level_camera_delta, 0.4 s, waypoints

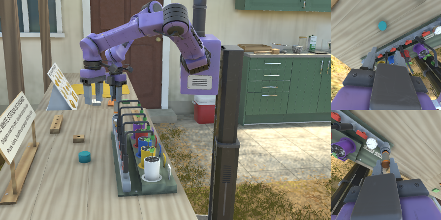R -224 443 1686, 1 100 0, -83 0 56, 24. L -270 368 1382, 0 100 0, 52 0 86, 51. Base. Camera 626, 1 28 96, 100 -2 0

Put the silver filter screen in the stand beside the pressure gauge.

R500503500500500500497 L500500500 B500500500
